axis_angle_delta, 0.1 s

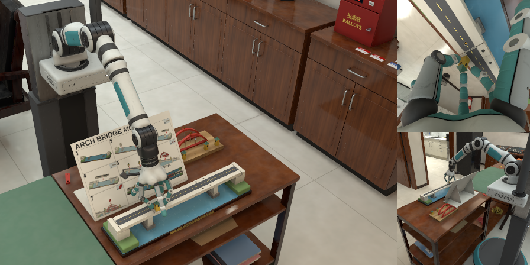R 805 -36 124, 32 -1 -95, 1 100 -1, 32, tips 0 -24 147, 109 -35 133, 14 19 146, -14 19 146, -108 -35 133. Base. Camera 1838 -692 1310, -64 51 -58, 59 80 5

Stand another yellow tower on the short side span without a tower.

position: -0.3 0.5 3.2; rotation: 0.56 -0.10 -0.82 0.6; gripper: 3.2; thumb: 0.0 0.0 0.0; index: 0.3 -0.1 -0.3; middle: 0.0 0.0 0.0; ring: 0.0 0.0 -0.1; little: -0.4 -0.1 -0.4
base: 0.0 0.0 0.0
